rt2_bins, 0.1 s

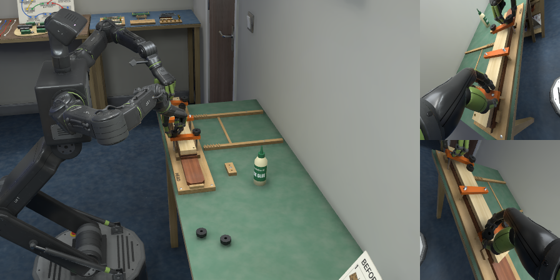R 404 -162 104, 0 0 -100, 79 61 0, 24, tips 15 27 124, 24 66 125, 7 67 126, -10 41 57, -22 41 52. L 405 159 105, 1 1 -100, -62 79 0, 20, tips 16 -28 125, 24 -64 126, 6 -64 125, -10 -40 65, -22 -39 59. Base. Camera 234 -1685 916, 17 86 -48, 98 -20 0

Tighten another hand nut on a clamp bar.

0 129 128 128 128 129 105 230 128 128 128 128 128 128 128 128 128 128 128 128 128 128 128 128 128 128 129 128 104 205 128 128 128 128 128 128 128 128 128 128 128 128 128 128 128 128 128 128
